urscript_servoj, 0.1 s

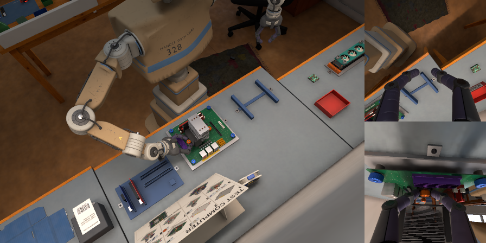R joints 86 69 -112 102 -31 29 -43, 371 -264 854, 11 74 -67, -99 15 0, 23, tips 0 -20 146, 0 20 147. L joints 132 54 -113 129 -84 24 28, 306 332 992, 1 0 -100, 70 71 1, 24, tips 0 21 146, 0 -20 147. Torso joints 470. Base. Camera 725 -516 1866, -39 27 -88, 68 72 -8
servoj([1.5033, 1.2034, -1.9473, 1.7784, -0.5404, 0.5001, -0.7540]) # right
rq_move(208) # right
set_thumb([0.000, -0.020, 0.146]) # right
set_index([0.000, 0.020, 0.147]) # right
servoj([2.3090, 0.9373, -1.9733, 2.2587, -1.4594, 0.4199, 0.4811]) # left
rq_move(205) # left
set_thumb([0.000, 0.021, 0.146]) # left
set_index([0.000, -0.020, 0.147]) # left
set_torso([0.470])
set_base([0.000, 0.000, 0.0000])

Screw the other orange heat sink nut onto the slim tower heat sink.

servoj([1.5692, 1.0336, -2.0020, 1.5562, -0.6945, 0.7391, -0.9947]) # right
set_index([0.000, 0.021, 0.147]) # right
servoj([2.3101, 0.9384, -1.9727, 2.2614, -1.4597, 0.4209, 0.4827]) # left
set_base([0.000, 0.000, -0.0005])
